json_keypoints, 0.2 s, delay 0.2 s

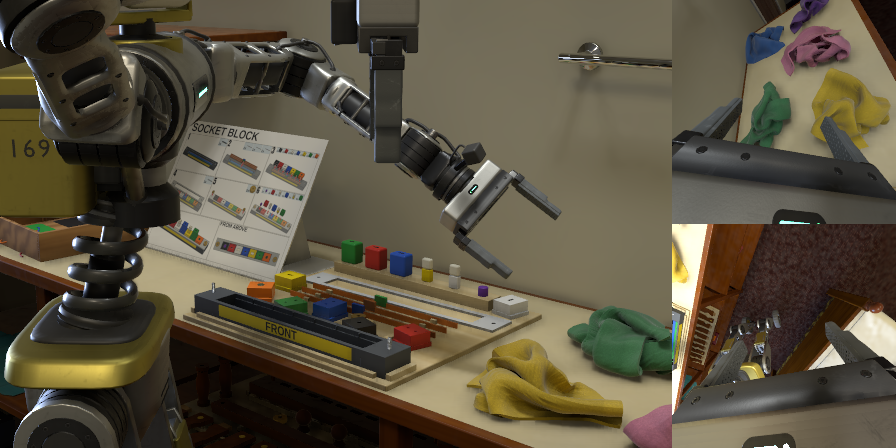R 313 -345 1228, 0 0 -100, 0 -100 0, 110. L 550 218 984, 76 -34 -55, -65 -45 -61, 110. Base. Camera 273 -1180 1361, 0 97 -24, 100 0 0
{"right": {"points": [312.5, -345.3, 1348.0, 312.7, -280.3, 1228.0, 312.4, -410.3, 1227.9]}, "left": {"points": [458.9, 259.1, 1050.4, 507.9, 188.9, 944.1, 592.3, 247.4, 1023.9]}, "base": [0.0, 0.0, 0.000]}

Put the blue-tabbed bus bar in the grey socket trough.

{"right": {"points": [312.6, -345.3, 1348.6, 312.7, -280.3, 1228.6, 312.5, -410.3, 1228.6]}, "left": {"points": [390.0, 357.0, 998.3, 438.0, 299.8, 884.0, 459.0, 426.6, 903.3]}}
